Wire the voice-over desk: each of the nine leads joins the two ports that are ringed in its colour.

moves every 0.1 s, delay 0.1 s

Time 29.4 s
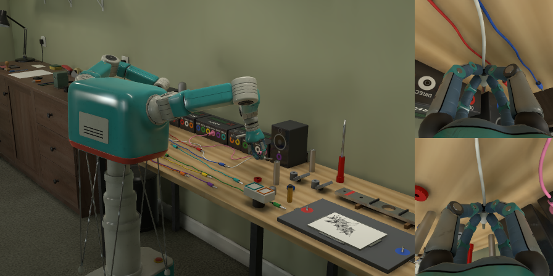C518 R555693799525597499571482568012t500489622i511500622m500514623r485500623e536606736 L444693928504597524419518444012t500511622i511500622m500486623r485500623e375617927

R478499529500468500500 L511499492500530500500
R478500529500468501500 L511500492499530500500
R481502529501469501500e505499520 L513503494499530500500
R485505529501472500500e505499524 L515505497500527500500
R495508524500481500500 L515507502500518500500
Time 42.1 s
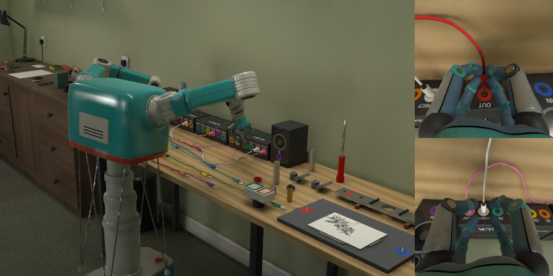C518 R542682820524594523500476597028t500480623i520500623m500521623r479500624e536602741 L441696953518597514402517510012t500511622i511500622m500486623r485500624e365622928

L510497508
L510498508
L510499508501500498500
L510498508503500496500i485500491m500519489r519500489
L510499509505500494500t500489494i483500490m500521488r521500488e503500500
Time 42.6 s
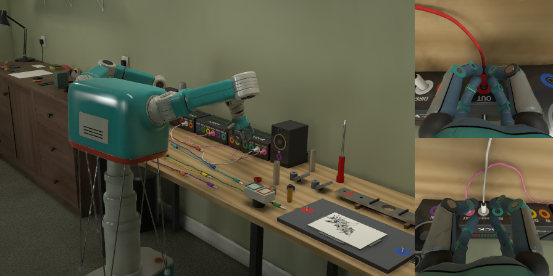C518 R542681820524594523500476597028t500480623i520500623m500521623r479500624e536602741 L446696957519597516402518509012t500511622i511500622m500486624r486500624e370624928

L512498509506500493500t500488493i481500488m500523486r523500486
L511497509505500494500t500487492i480500487m500524485r524500485
hold
hold
hold
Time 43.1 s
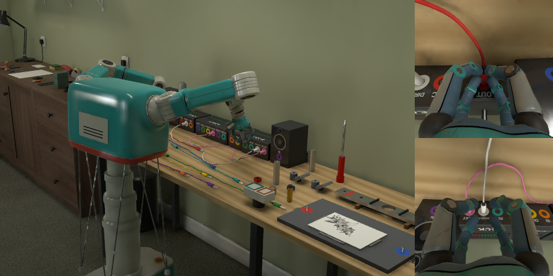C518 R542681820524594523499476597028t500480623i520500623m500521623r479500624e536602741 L448696958524595521403522510011t500510621i510500622m500486624r485500624e369624928

L501498501
L499498500t500488493i481500488r524500485
L499498499t500493496i487500493m500517490r517500490
Lt500503500i500500498m500504496r505500496
Lt500510502i509500501m500495499r495500499
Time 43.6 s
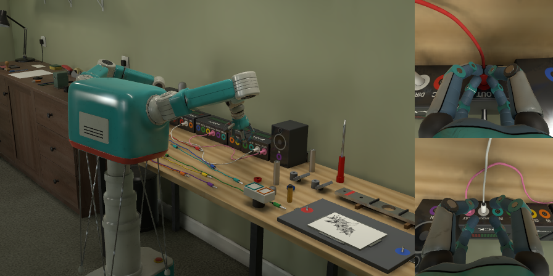C518 R542681820524594523500476597028t500480623i520500623m500521623r479500624e536602741 L448696958525594521403523511013t500512621i511500621m500485623r485500623e368624928

L499498500t500511502i511500501m500493499r494500499
Lt500510502i511500502m500492500r493500500
Lt500504501i506500502m500495501r495500501
Lt500501500i502500501m500498501r498500501
Lt500499499
L499498499t500499500i499500500m500501500r501500500
